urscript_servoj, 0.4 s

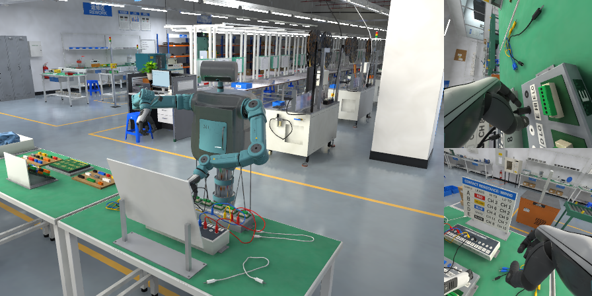R joints 95 42 -74 104 77 -71 74, 520 -98 383, -12 45 -88, 99 -1 -14, 11, tips 17 28 107, 18 66 108, 6 43 74. L joints 54 33 -88 103 5 -63 29, 488 121 58, 39 40 -83, -67 74 4, 14, tips 14 -28 124, 15 -69 126, 7 -45 66. Torso joints 380. Base. Camera 1741 1193 832, -79 -55 -28, -57 82 1
servoj([1.6511, 0.7353, -1.2979, 1.8124, 1.3472, -1.2479, 1.2987]) # right
rq_move(225) # right
set_thumb([0.017, 0.028, 0.107]) # right
set_index([0.018, 0.066, 0.108]) # right
set_middle([0.006, 0.043, 0.074]) # right
servoj([0.9361, 0.5720, -1.5336, 1.7922, 0.0861, -1.0969, 0.5072]) # left
rq_move(218) # left
set_thumb([0.014, -0.028, 0.124]) # left
set_index([0.015, -0.069, 0.126]) # left
set_middle([0.007, -0.045, 0.066]) # left
set_torso([0.380])
set_base([0.000, 0.000, 0.0000])

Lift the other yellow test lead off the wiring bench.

servoj([1.6662, 0.7176, -1.3099, 1.8209, 1.3198, -1.2827, 1.3638]) # right
set_thumb([0.017, 0.029, 0.107]) # right
set_index([0.018, 0.065, 0.108]) # right
set_middle([0.006, 0.044, 0.073]) # right
servoj([0.9441, 0.5797, -1.5274, 1.8270, 0.0981, -1.1244, 0.5008]) # left
rq_move(215) # left
set_thumb([0.014, -0.026, 0.124]) # left
set_index([0.015, -0.068, 0.126]) # left
set_middle([0.007, -0.044, 0.072]) # left
set_base([0.000, 0.000, -0.0001])
